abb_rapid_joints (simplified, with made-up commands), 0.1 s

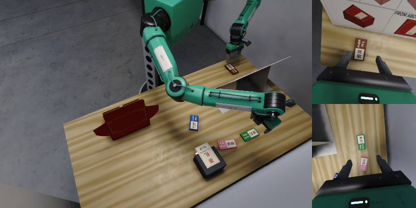R joints 77 32 -57 58 76 -95 -45, 780 -295 1011, 9 22 -97, 92 -39 0, 76. L joints 81 52 -103 133 59 -72 62, 447 174 880, 24 -10 -96, -41 -91 -1, 76. Torso joints 640. Base. Camera 687 -888 1777, -38 40 -83, 76 65 -3
T_ROB_R: MoveAbsJ [76.6,31.9,-57.4,58.4,76.4,-95.1,-45.5], v10, fine, tool0;
T_ROB_R: g_MoveTo 75.8;
T_ROB_L: MoveAbsJ [81.3,51.9,-102.5,132.7,58.5,-72.5,62.2], v10, fine, tool0;
T_ROB_L: g_MoveTo 76.1;
Set_torso [639.5];
Set_base [0.0,0.0,0.0];

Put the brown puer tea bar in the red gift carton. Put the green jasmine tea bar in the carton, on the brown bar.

T_ROB_R: MoveAbsJ [72.8,31.5,-59.6,59.5,76.1,-89.9,-44.4], v400, fine, tool0;
Set_base [0.2,0.2,0.0];
